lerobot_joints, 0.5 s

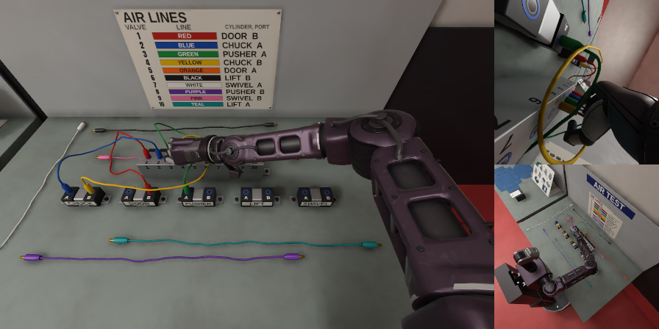R joints 84 13 -112 84 -54 -6 67, 557 177 91, 79 45 -41, -50 87 -1, 16, tips 14 19 91, 14 60 92, 6 36 63, -9 35 54, -18 33 49. Torso joints 676. Base. Head 0 50. Camera 129 -1 533, 64 0 -77, 0 -100 0
{"j1.pos": 84.3, "j2.pos": 12.6, "j3.pos": -112.4, "j4.pos": 84.4, "j5.pos": -54.1, "j6.pos": -6.3, "j7.pos": 66.6, "grip.pos": 20, "thumb_x.pos": 14.0, "thumb_y.pos": 19.4, "thumb_z.pos": 90.8, "index_x.pos": 13.9, "index_y.pos": 59.5, "index_z.pos": 91.8, "middle_x.pos": 5.5, "middle_y.pos": 36.4, "middle_z.pos": 62.7, "ring_x.pos": -8.6, "ring_y.pos": 34.9, "ring_z.pos": 53.9, "little_x.pos": -18.4, "little_y.pos": 33.4, "little_z.pos": 48.6, "t1.pos": 676.2, "forward.pos": 0.0, "left.pos": 0.0, "turn_left.pos": 0.0, "pan.pos": 0.0, "tilt.pos": 49.9}

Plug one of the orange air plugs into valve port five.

{"j1.pos": 102.7, "j2.pos": 12.4, "j3.pos": -126.4, "j4.pos": 100.7, "j5.pos": -34.0, "j6.pos": -22.2, "j7.pos": 65.5, "grip.pos": 19, "thumb_x.pos": 14.0, "thumb_y.pos": 19.6, "thumb_z.pos": 90.7, "index_x.pos": 13.4, "index_y.pos": 59.2, "index_z.pos": 91.8, "middle_x.pos": 5.6, "middle_y.pos": 36.3, "middle_z.pos": 63.3, "ring_x.pos": -8.6, "ring_y.pos": 34.4, "ring_z.pos": 54.9, "little_x.pos": -18.3, "little_y.pos": 33.4, "little_z.pos": 49.2, "t1.pos": 676.3, "forward.pos": 0.1, "left.pos": -0.1, "turn_left.pos": 0.0, "pan.pos": 0.1, "tilt.pos": 50.0}
